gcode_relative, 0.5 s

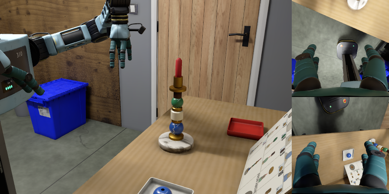R 339 -345 295, 12 32 -94, 33 88 34, 112, tips 19 -66 131, 19 66 131, -19 66 131, -19 -66 131. L 458 147 287, 0 0 -100, 0 -100 0, 112, tips 19 66 131, 19 -66 131, -19 -66 131, -19 66 131. Base. Camera 679 -788 495, -13 93 -35, 99 14 -1

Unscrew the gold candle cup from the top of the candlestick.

T1 G91 G1 X12.2 Y44.0 Z-14.4 A5.6 B1.2 C8.5 S111.7
